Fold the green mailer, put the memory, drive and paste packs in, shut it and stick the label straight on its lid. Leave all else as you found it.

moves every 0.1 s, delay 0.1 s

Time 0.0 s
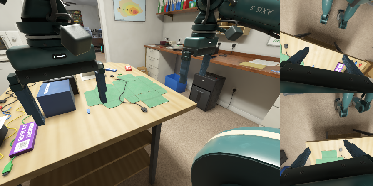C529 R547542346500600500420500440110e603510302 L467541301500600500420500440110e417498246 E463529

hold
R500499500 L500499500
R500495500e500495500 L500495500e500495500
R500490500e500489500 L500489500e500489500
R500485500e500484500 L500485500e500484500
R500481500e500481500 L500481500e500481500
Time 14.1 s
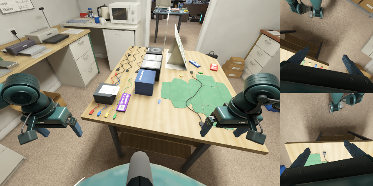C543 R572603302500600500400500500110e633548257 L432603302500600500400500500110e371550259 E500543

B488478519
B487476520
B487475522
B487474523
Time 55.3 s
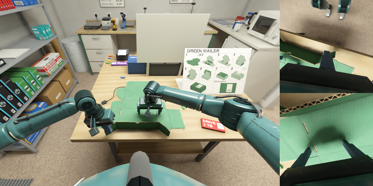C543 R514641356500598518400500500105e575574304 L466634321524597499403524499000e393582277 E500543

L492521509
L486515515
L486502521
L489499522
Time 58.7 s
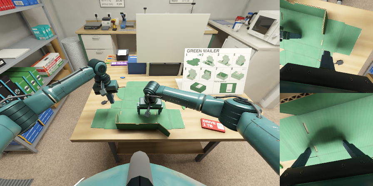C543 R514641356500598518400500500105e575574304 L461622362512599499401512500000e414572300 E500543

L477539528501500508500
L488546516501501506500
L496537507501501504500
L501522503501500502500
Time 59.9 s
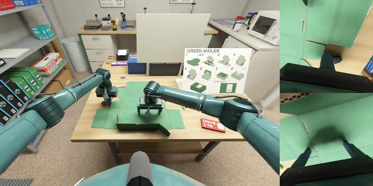C543 R514641356500598517400500500105e575574304 L453641374499600500400499500000e430573305 E500543

L510485501
L512484501
L514486502
L514489502
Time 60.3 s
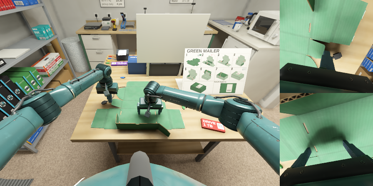C543 R514641356500598518400500500105e575574304 L456633374499600500400499500000e429569306 E500543

L510495501
hold
hold
L518503501
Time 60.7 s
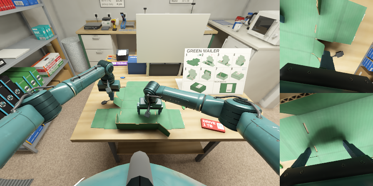C543 R514641356500598518400500500105e575574304 L459630374499600500400499500000e429568306 E500543

L532503501
L537506501
L528506501
L523509501
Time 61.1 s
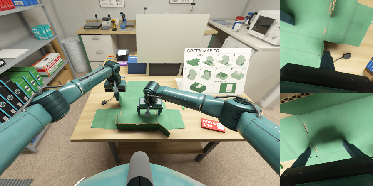C543 R514641356500598518400500500105e574574304 L469631374500600500400500500000e436569307 E500543

L520514501
L516517501
L511517501
L506515501
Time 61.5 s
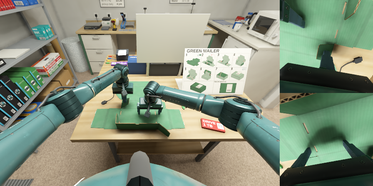C543 R514641356500598518400500500105e574574304 L478637374500600500400500500000e448569307 E500543

L503512501
L501508501
hold
hold
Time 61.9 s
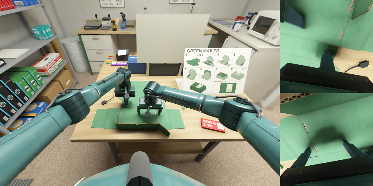C543 R514641356500598518400500500105e575574304 L480640374500600500400500500000e450570307 E500543

L499501501
L498491501
R503509499 L495480501
R503493499 L487473502
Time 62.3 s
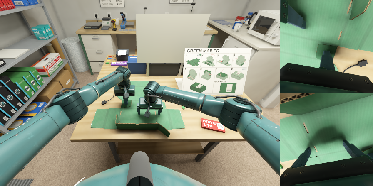C543 R514641356500598517400500500105e575574304 L479636374500600500400500500000e447569307 E500543

R504473498499499500460 L480471501
R505454492498499503460 L475469500e468488502
R507449482496499507460 L475469497500503500540
R514462468494500508460 L486480486500521500540
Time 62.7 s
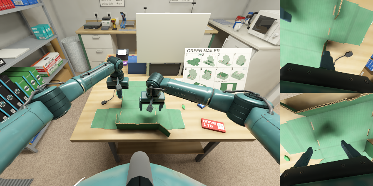C543 R515628353497599515400497499089e579569304 L470624373500600500400500501000e436566308 E500543

R519478456494500508460 L499493474499539500540
R521491448494500508460 L507499468499548500540
R521500446493500508460 L512498469499549500540
R516514449493499508460 L517499472499549500540
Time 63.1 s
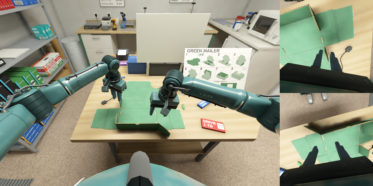C543 R523619334485599507401485500053e597567297 L470620362500600500417500556029e424567305 E500543

R509522455494499507460 L522501476499549500540e498498500
R504517472496500504461 L525502479500549500537e503497502
R501506491498500502500 L527503481500546499500e508499503
L524510483499532500500
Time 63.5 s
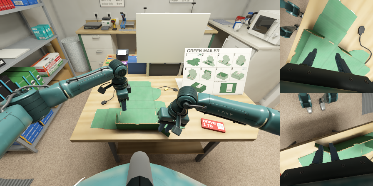C543 R527625318476597500403476500012e608571287 L481621351500600500485500599070e423567305 E500543

L520518486499517500500
L512526492500506500500
L505531497500501500500
L501533499
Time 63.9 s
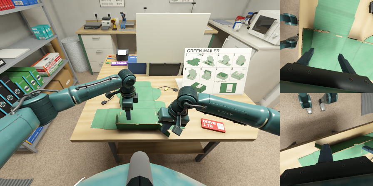C543 R527625319476597500403476500000e608571287 L487631347499600500500500600080e427572304 E500543

L500533499
L500529500
L500523500
L500513500
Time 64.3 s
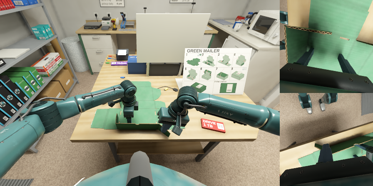C543 R527625319476597500403476500000e608571287 L487642347499600500500500600079e429576302 E500543

hold
hold
R500501501
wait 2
R500501502
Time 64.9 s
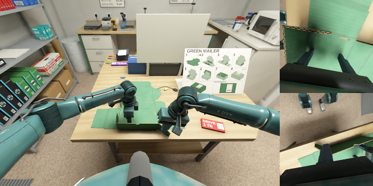C543 R527625319476597500403476500000e608571287 L487642348500600500500500600079e429576303 E500543

hold
R500501502
R500501502
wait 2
R501514501
R501528501
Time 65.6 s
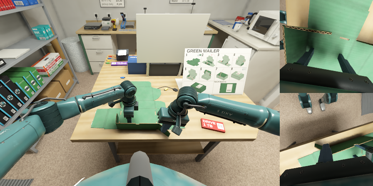C543 R527628319476597500403476500000e608572287 L487642348500600500500500600079e429576303 E500543

R501534501
R502531502
R511520506
R520507511
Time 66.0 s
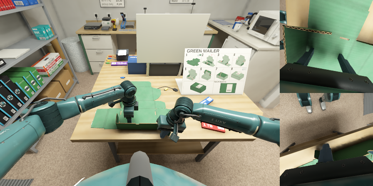C543 R528639319476597500403476500000e607576285 L487642348500600500500500600079e429576303 E500543

R521501517
R517500522
R511500525
R505500527
